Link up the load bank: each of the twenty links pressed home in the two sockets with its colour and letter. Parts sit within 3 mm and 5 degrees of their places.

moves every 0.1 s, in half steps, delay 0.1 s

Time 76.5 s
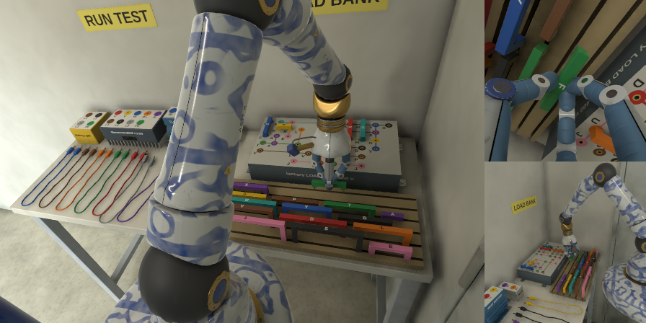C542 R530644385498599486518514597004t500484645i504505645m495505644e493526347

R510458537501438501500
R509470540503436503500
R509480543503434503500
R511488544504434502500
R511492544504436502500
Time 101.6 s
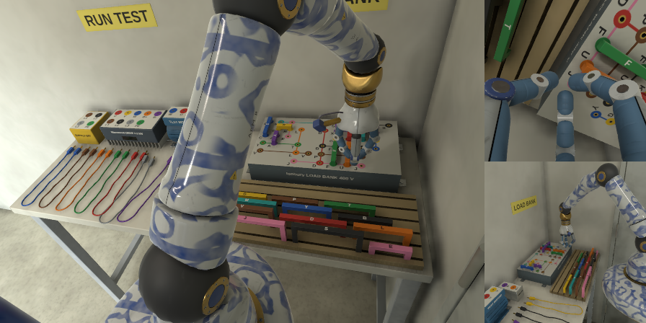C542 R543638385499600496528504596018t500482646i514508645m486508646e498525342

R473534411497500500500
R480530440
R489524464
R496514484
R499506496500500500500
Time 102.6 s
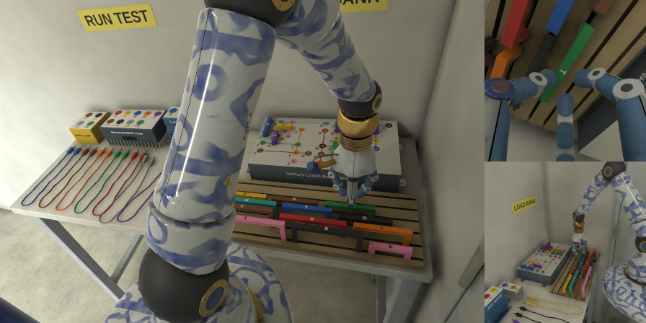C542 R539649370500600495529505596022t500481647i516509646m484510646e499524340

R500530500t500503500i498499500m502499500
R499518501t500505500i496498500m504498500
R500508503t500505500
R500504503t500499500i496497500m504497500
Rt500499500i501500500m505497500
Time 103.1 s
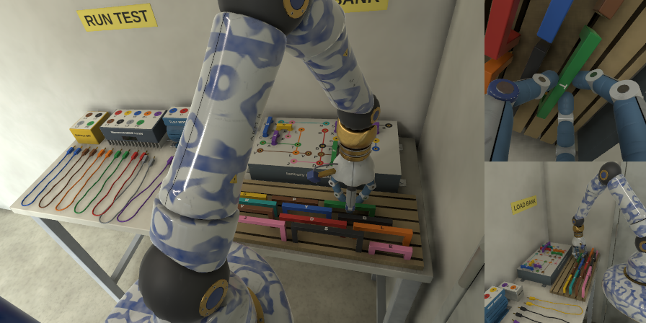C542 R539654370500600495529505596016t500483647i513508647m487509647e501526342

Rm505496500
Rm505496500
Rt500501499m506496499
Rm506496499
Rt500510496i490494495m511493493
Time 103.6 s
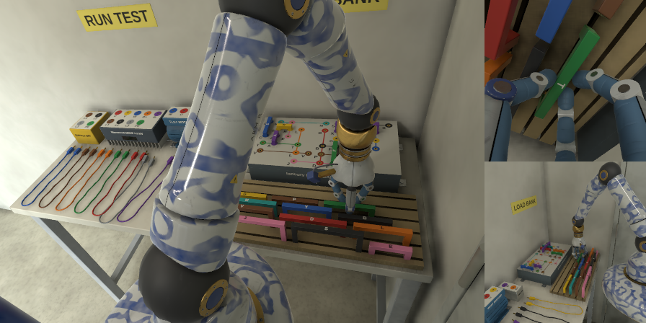C542 R539654370500600495529505596015t500481647i515509647m492506648e501526342

R500498500t500526486i472483480m528483476
R500492500t500537474i461477461m539476454
R500484500t500539469i464478459m538474450
R500476500i464478459m537474452
R500468503t500538471
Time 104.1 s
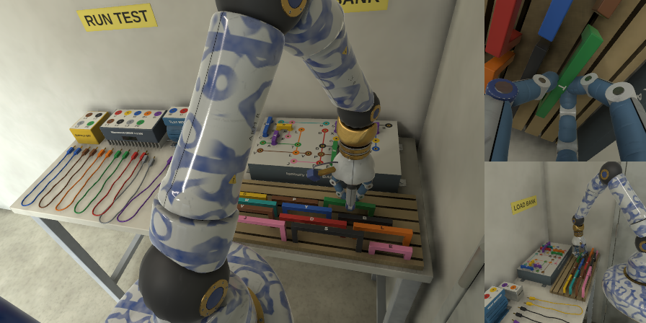C542 R539651370500600495529505596004t500485645i506506643m497506645e500524341

R498454507
R489444515
R474440543
R457444574501500499500
R442460596
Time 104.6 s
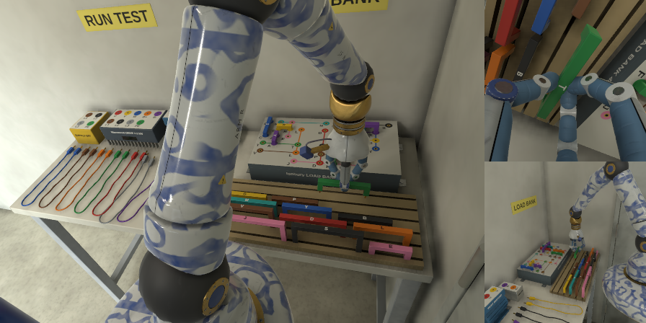C542 R534637380500600496529504596004t500485645i507506643m497506645e492520338

R434474609
R431486614503500500500
R431494614
R430498613504500499500
R433504610
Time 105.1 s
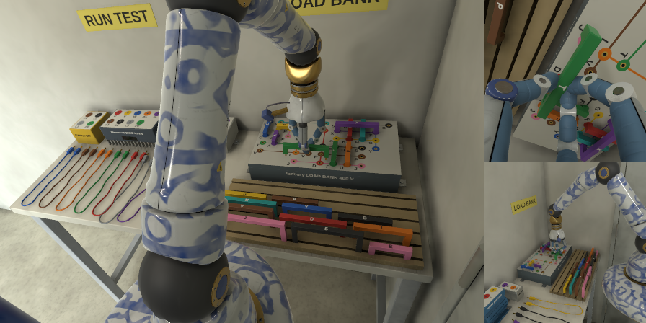C542 R516633410501600497529502596004t500485645i507506643m497506645e485525350

R440508595506500500500m536473453
R452510578
R468512554
R481514533
R492510515
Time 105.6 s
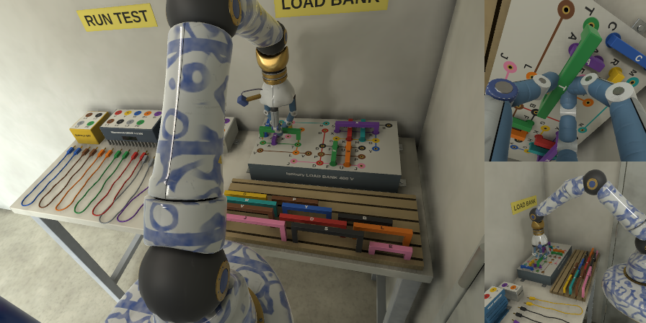C542 R504636428501600499529500596004t500485645i507506643m497506645e481534361

hold
hold
hold
hold
Rt500537471m535472454
R500502497496502496500
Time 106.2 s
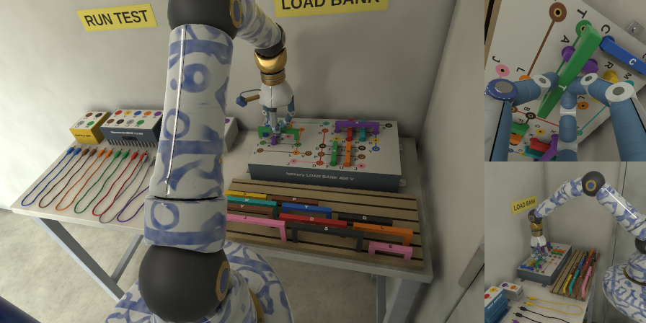C542 R504637429501600500529500596004t500485645i506506643m497506645e481534361

R500506497492504491500
R501508499
R501508499497502497500
R501506499
R500508500
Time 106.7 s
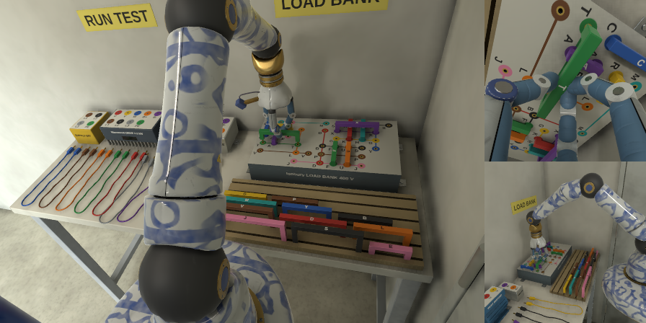C542 R504639428505600496531502595004t500485645i506506643m497506645e479536363

R500510500
R500510500
R500512500
R500514500
R500516500
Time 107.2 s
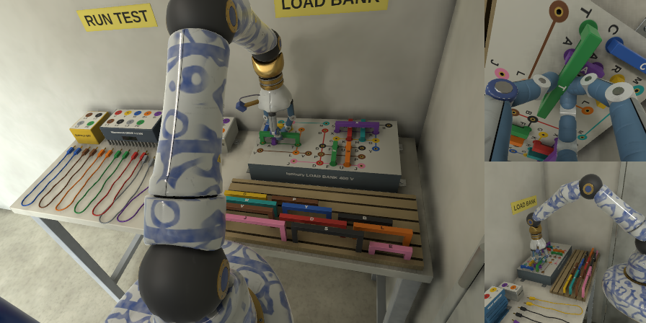C542 R504641429505600496531502595004t500485645i506506643m497506645e479537364

R501516499
R500520500
R500522500t501538470i465478460m535472455
R500522500
R501524499t500537472m537475452
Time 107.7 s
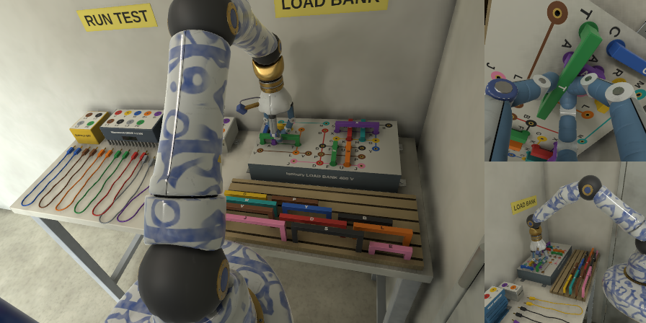C542 R504643429506600496531502595004t500485645i506506642m497506645e480538365

R501502501
hold
hold
R500502500
Rm537474452
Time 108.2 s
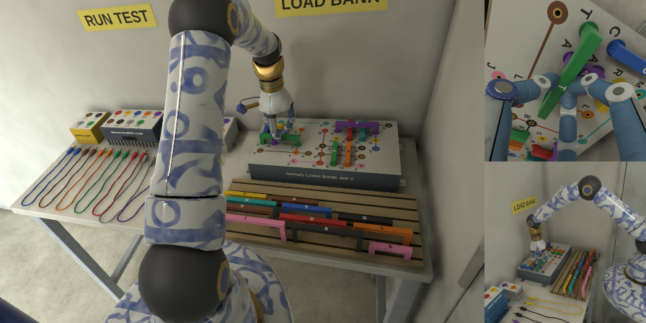C542 R504642429505600495531503595004t500485645i506506642m497506644e480538365

hold
Rt500536473i466478463m536475455
R501502499t500519489i481488485m521485482
R501500499t500499500i499500500m501500500
Ri501500500m499500500
Rt500499500i501500500m499500500
Rt500499499i501500499m499500499
Rt500498499i502501499m498500499
R499496499t500494500i505502501m489503500
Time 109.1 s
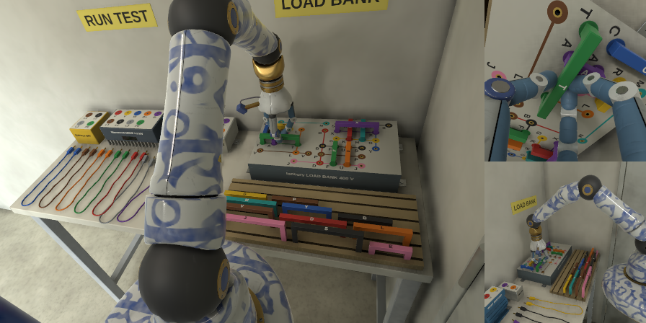C542 R504642429505600496531502595010t500482645i509508643m495508645e480537365

R499488499t500494501i508502503m484504501
R500476497t500497501i508502503m483504501
R500466494t500498501i505501503m494500501
R501464469499498501500t500504501i501500502m501499501
R505470434496498504500m503499501
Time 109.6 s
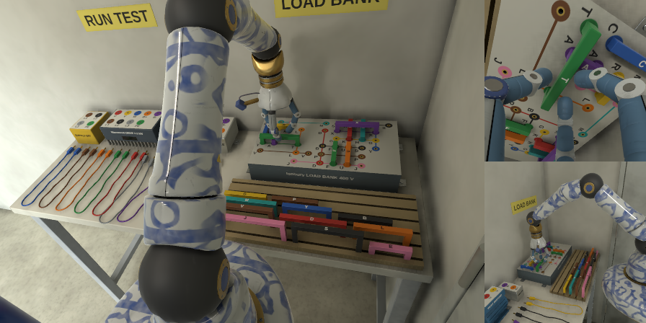C542 R504637427505600496531502595029t500476646i518510646m479511646e479533361

R509484403494498505500t500502500i499499500m501500500
R511504384491498505500t500507497i490494495m509495496
R511520376491498505500t500501500i500500499m502499500
R510530374493498507500
R510532386493500507500
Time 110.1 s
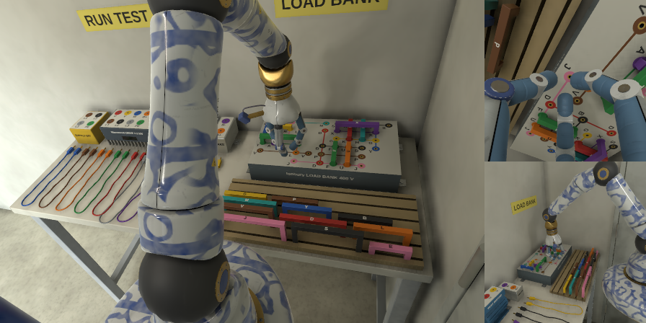C542 R507637399501600491529508595017t500482646i513508645m486508645e481521346

R509532403493500504500i502501501
R507528431493498504500
R505524458
R504518480
hold
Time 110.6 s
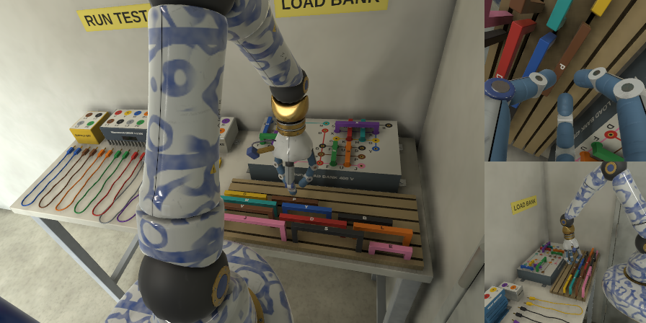C542 R508644380497599487528514595022t500481647i517509646m484509647e484520343

hold
R500502500499500501500
R499522499499502501500
R497542500499502501500
R499542501
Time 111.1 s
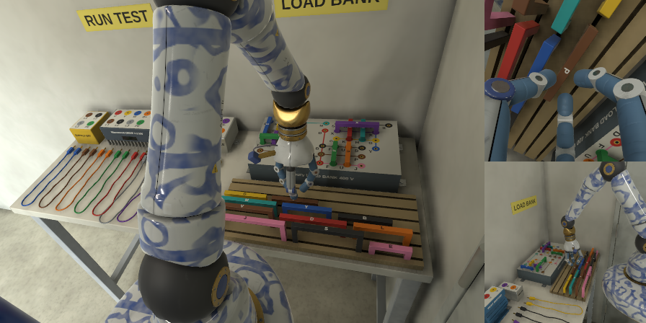C542 R508648379497599486529515595022t500481647i517509646m484509647e485522346

R500530503t500503500i498499500m502499500
R501518504500500500500t500505500i496498500m504497500
R501510507t500505500
R503504506t500500499i496498500m505497500
Ri501500500m505497499
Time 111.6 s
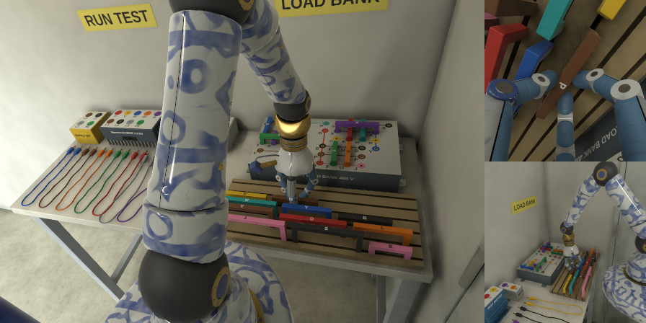C542 R508654380496599485529516595016t500483648i514508647m486508647e487525350

Rt500500499m505497499
R500500500m505496499
Rm505496500
Rt500501500m505496499
Rm506496499
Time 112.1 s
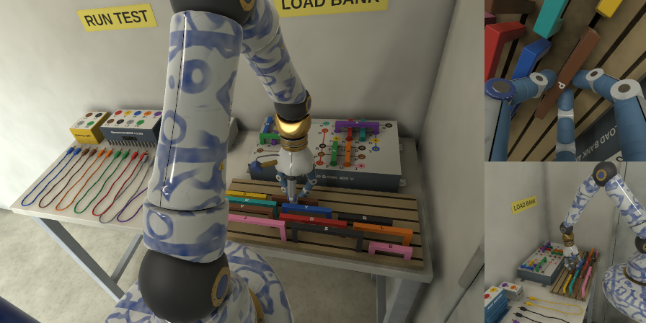C542 R508654380496599485529515595015t500481647i515508647m491506648e487525350

R500498500t500517492i481489489m520488485
R500492500t500531480i465480471m534479465
R501486501t500539469i460477455m540474447
R500476503t500538470i464479459m537475451
R501468504i464479461m537475453
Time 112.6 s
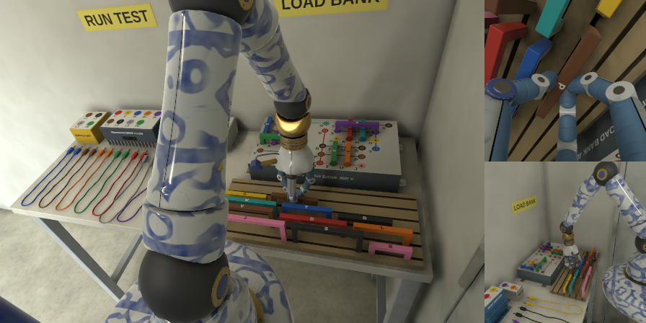C542 R508652380496599485529516595004t500484645i507505642m498505645e486524348

R504456504t500537472
R508446509m536474453
R527438524501500499500
R549436542506500497500
R572448559509500498500
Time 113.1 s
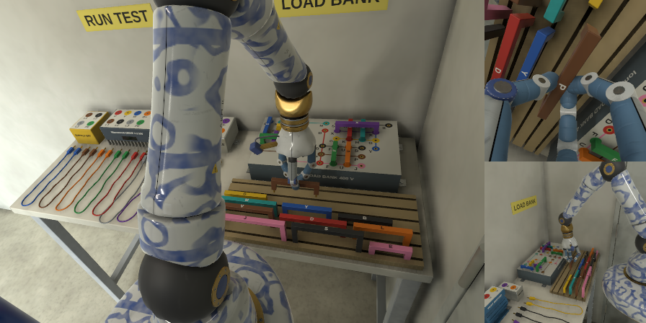C542 R512639385497599486529514595004t500485645i507505642m498506645e485520342

R586464568510500496500
R591480574510500496500
R590494572510500496500
R576508560510500496500
R563518548510500496500
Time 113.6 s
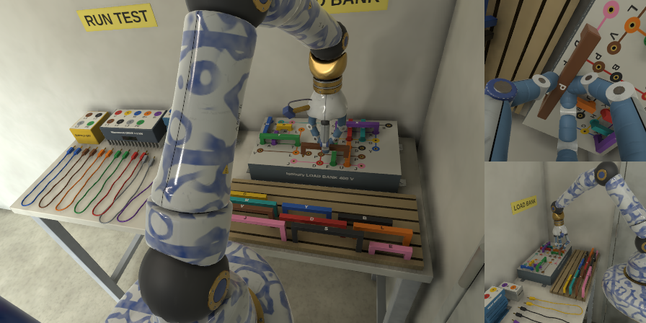C542 R535632403499600494529506596004t500485645i507505642m498506645e495529350

R538522530509500498500
R518524516
R505516506504500499500
hold
R499500499501500499500
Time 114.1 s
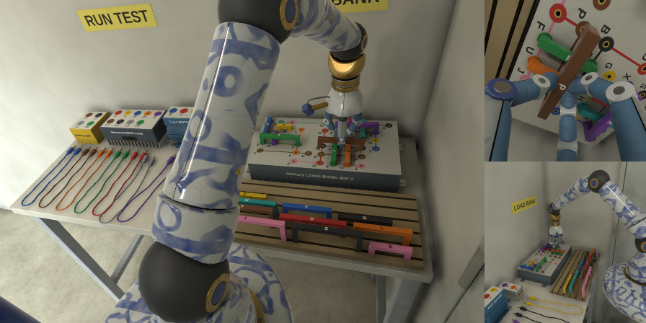C542 R542637408501600499529501596004t500485645i507505642m498506645e499533353

hold
R500500500499500499500
R503504500490504495500
R503508500485508492500
R501508501486508494500
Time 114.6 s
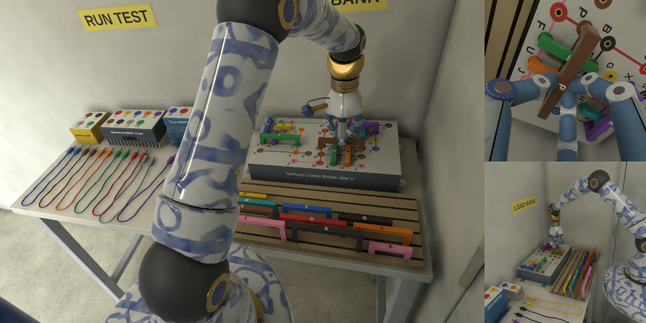C542 R543637408503600495530504595004t500485645i507505642m498506645e497535356

R500508500m535473453
R501508499
R501508499
R500510500
R499510499
